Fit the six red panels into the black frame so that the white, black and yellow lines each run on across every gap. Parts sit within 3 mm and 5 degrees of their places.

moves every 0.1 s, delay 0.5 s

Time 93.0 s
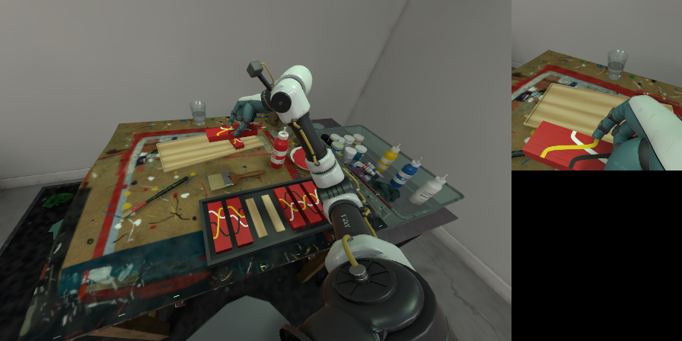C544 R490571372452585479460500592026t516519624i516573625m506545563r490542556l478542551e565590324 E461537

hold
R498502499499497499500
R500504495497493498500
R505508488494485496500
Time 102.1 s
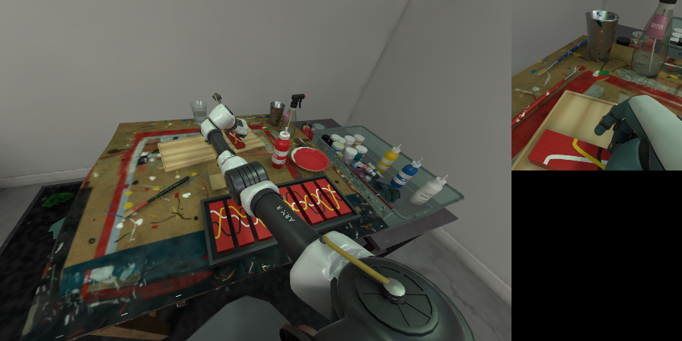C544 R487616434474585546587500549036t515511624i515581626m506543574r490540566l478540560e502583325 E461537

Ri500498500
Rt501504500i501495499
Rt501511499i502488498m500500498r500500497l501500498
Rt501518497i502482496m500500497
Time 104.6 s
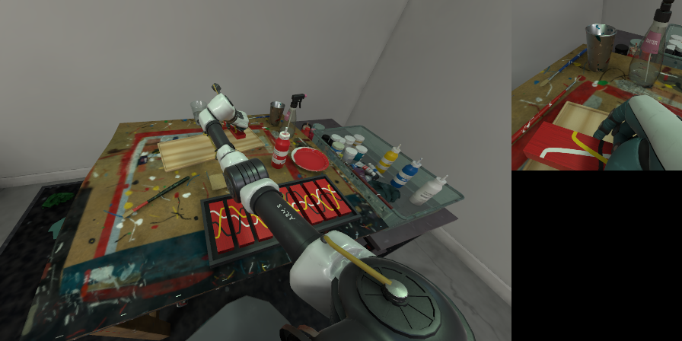C544 R487606434474585546587500549026t515518624i514573625m507545563r490543556l478541551e502581326 E461537

B480544480
B479550477
B477554476
B477555476
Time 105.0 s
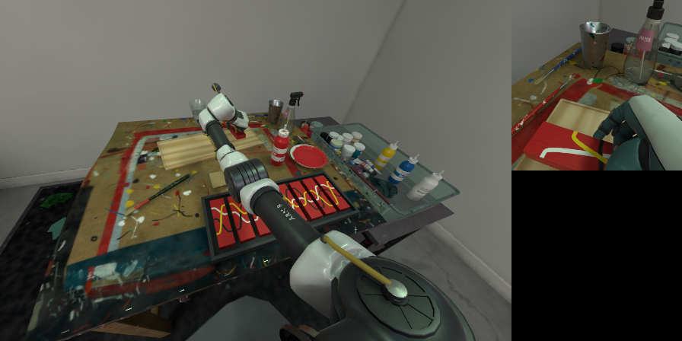C544 R487606433474585546587500549026t515518624i514573625m507545563r490543556l478541551e502581326 E461537

B477553476
B478552476
B479548478
B482542481
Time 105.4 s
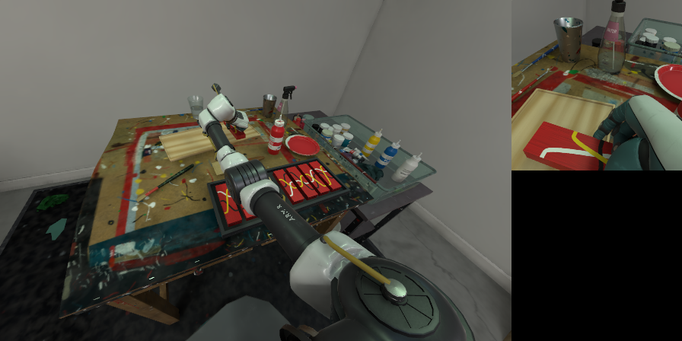C544 R487606434474585546587500549026t515518624i514573625m507545563r490543556l478541551e501582325 E461537

B485534485
B489524489
B492515494
R496501503
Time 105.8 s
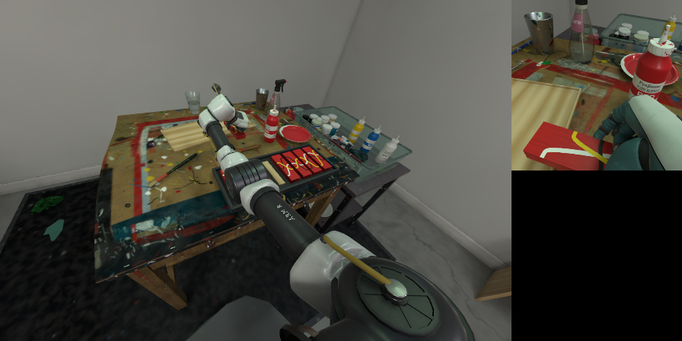C544 R487606434474585547587500549026t515518624i514573625m507545563r490543556l478541551e502582328 E461537

hold
R497502504
R497501503
hold
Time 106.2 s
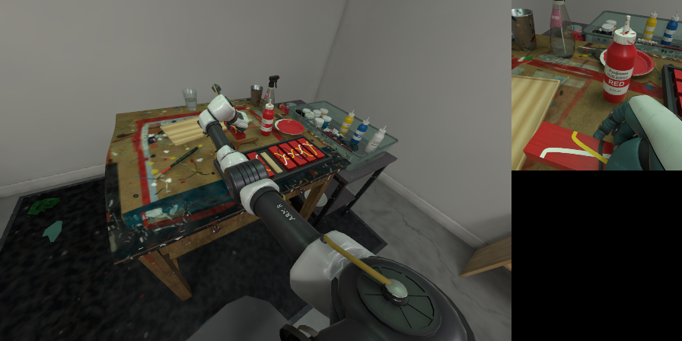C544 R487606434474585546587500549026t515518624i514573625m507545563r490543556l478541551e501582327 E461537

hold
hold
R498501502
R503500501499500502500
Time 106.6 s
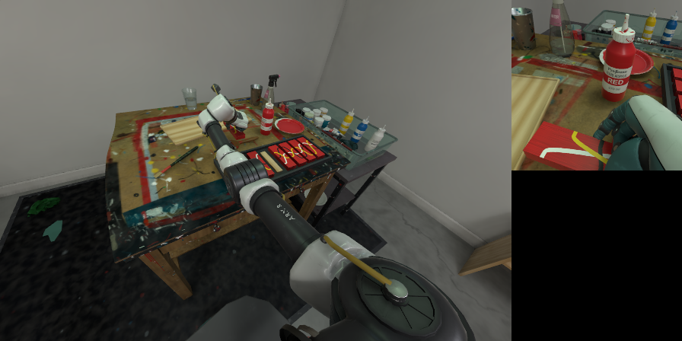C544 R486606434474585546587500549026t515518624i514573625m507545563r490543556l478541551e500581325 E461537

R509499501497500506500
R523498499493500512500
R535496496490500517500
R549495488488500520500
R556496480488499519500
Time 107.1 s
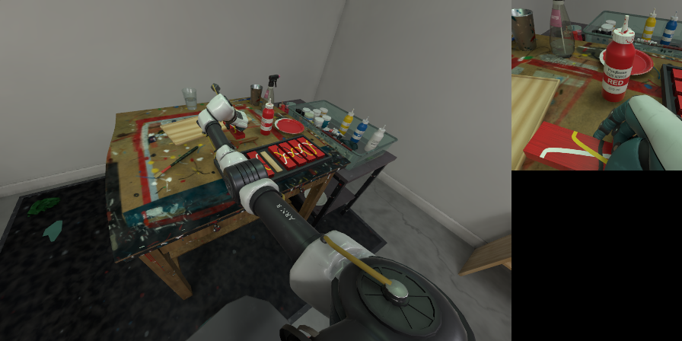C544 R486606434474585546587500549026t515518624i514573625m507545563r490543556l478541551e500581325 E461537

R557498471492499513500
R552501464496499506500
R542506457501499496500
R535510452506499488500
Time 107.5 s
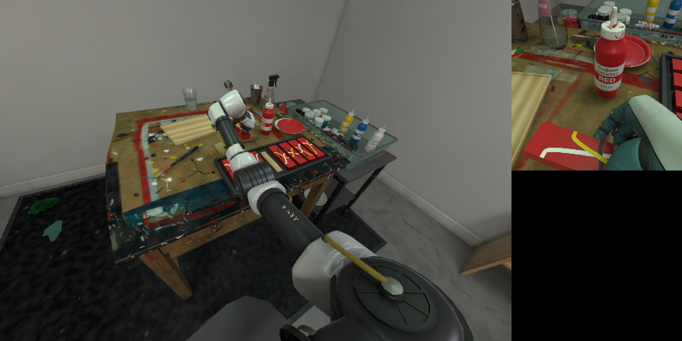C544 R494605432462583540586517548026t515518624i514573625m507545563r490543556l478541551e508585327 E461537

R526514451509499483500
R518518452511499479500
R511518461511500481500
R505515474508500486500
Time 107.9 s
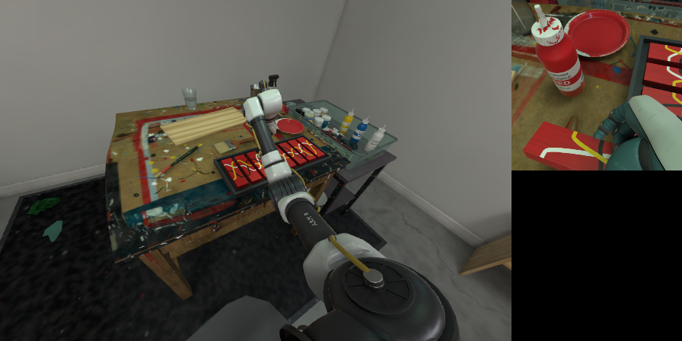C544 R516603421446578531581538546026t515518624i514573625m507545563r490543556l478541551e534597326 E461537

R502509488505500492500
R499505496502500496500
hold
Rt500520496
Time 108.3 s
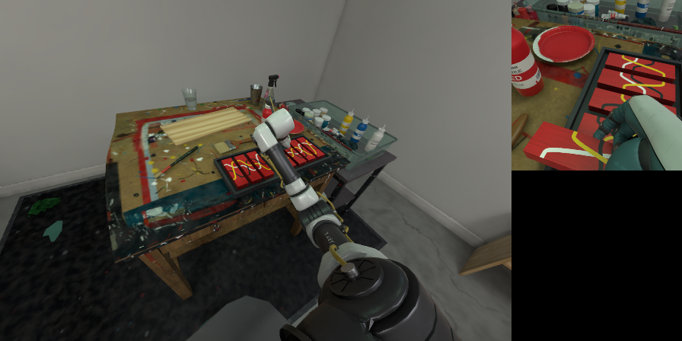C544 R528608402463584540586515550026t515518624i514573625m507545563r490543556l478541551e556610313 E461537

hold
R498502501
R498504501
R498507501
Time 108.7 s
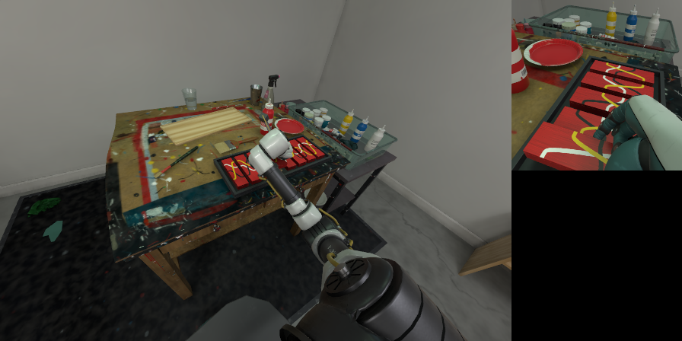C544 R531612395474585546586499551026t515518624i514573625m507545563r490543556l478541551e559616305 E461537

R498509502501501500500
R498511502
R498511501
R498511500
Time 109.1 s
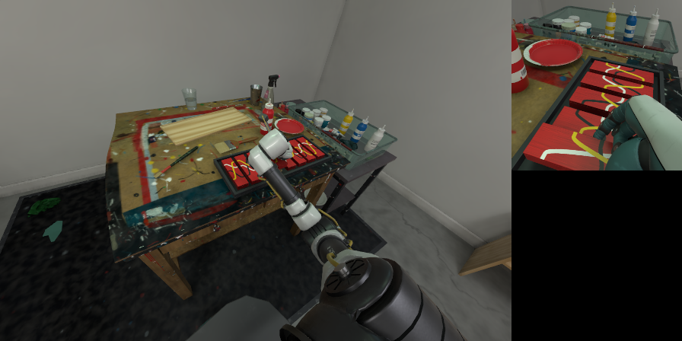C544 R531612395474585546586499551026t513519624i514573625m507545563r490543556l478541551e559616305 E461537

R498509501
R498509501
R498508501
R498507501
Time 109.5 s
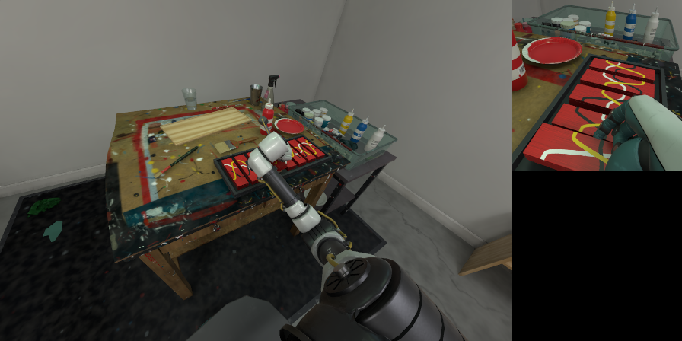C544 R531615395474584547587499550026t513519624i514573625m507545563r490543556l478541551e559617304 E461537

R498505501
Rt502520496
hold
hold
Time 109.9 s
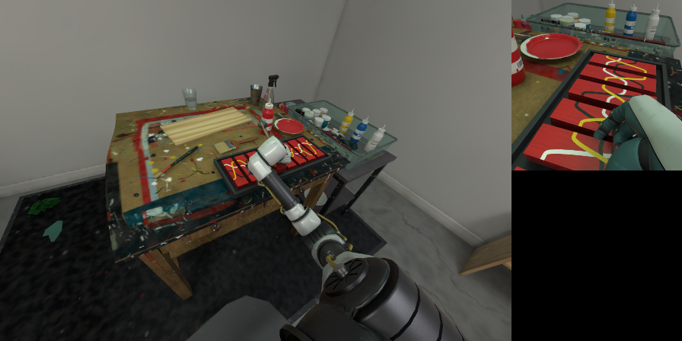C544 R531618395474584547587498550026t513518624i514573625m507545563r490543556l478541551e559618302 E461537

Rt501510498i502490498
Rt499500500i500499500
Rt500498500i500502500
Rt500497500i500502500
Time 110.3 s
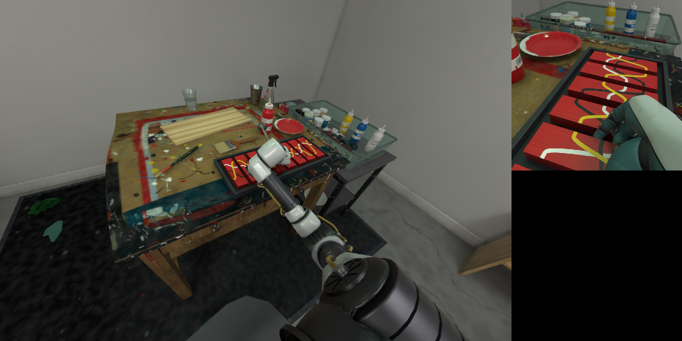C544 R531620395474584547587499550026t514519624i514573625m507545563r490543556l478541551e559619302 E461537

Ri500502500
hold
Rt499498500
hold
Rt499497500
Ri499502500
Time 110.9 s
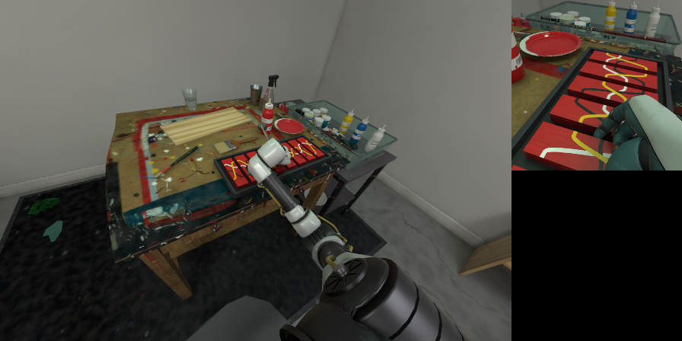C544 R531620395474584547587499550028t515517624i514575625m507545563r490543556l478541551e559619302 E461537

hold
R498501501t498496500
R498496501
R498488501t499490500i500509500m500499502r500499501l500499501
R498474501500500500500t500480500i501520499m500499505r500500503l501498503
R499462501t501481500i501515500m500498507r500499504l501498505
R501451502t502493500i501507500m500499507r500497504
R505448503t501502500m500500506r500498506
R511453504t501505500i500498500l500500502
R516464504m500500503r500500504
R515479504t500502500l500500502
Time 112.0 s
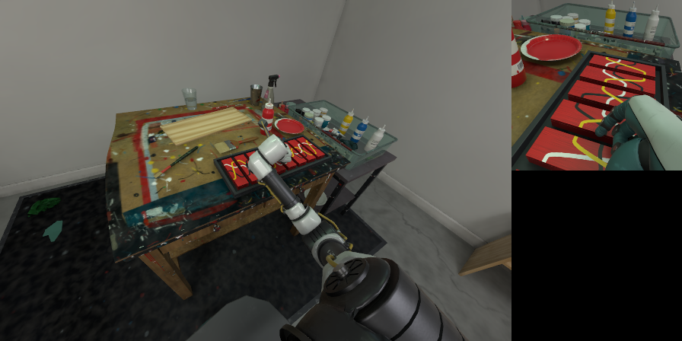C544 R531615395474584547587499550042t513507624i514584625m507544565r490542557l478540552e559617304 E461537

R509491504
Rr500500501l500500502
hold
hold
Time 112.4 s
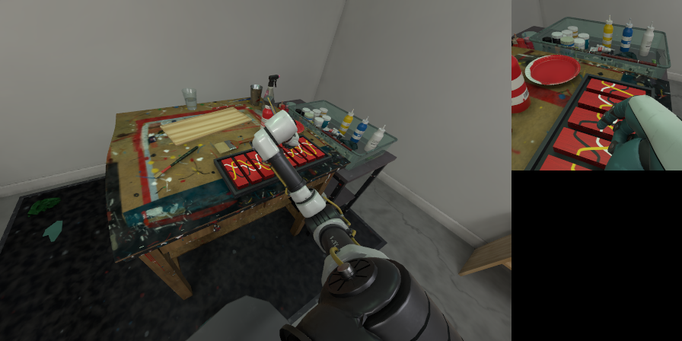C544 R534595395474584547587499550052t515501624i515591625m507543573r490540564l479539556e562608313 E461537

hold
hold
hold
hold
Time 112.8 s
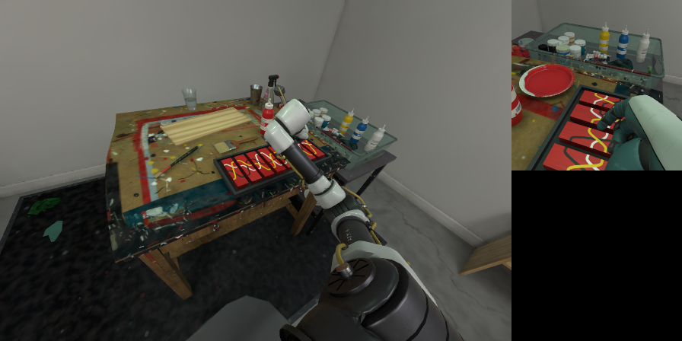C544 R540590396474584547587499550049t515503624i515591625m507543574r490540566l478539558e572599315 E461537

hold
hold
hold
hold
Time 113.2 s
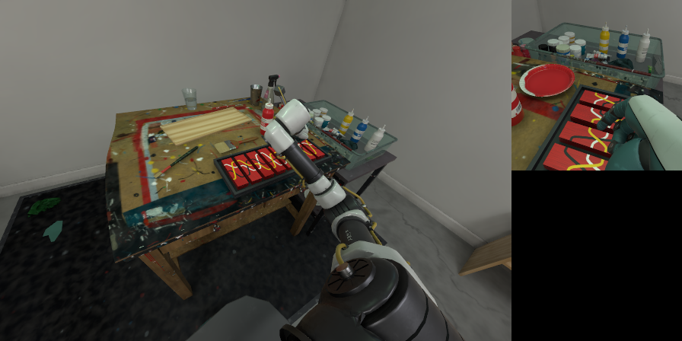C544 R540590396474584547587499550049t515503624i515591625m507543574r490540566l478539559e572599314 E461537

hold
hold
hold
hold
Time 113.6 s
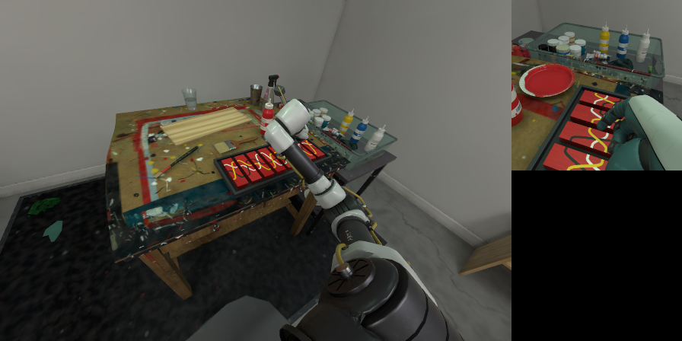C544 R540590396474584547587499550049t515503624i515591625m507543574r490540566l478539559e572599314 E461537

done
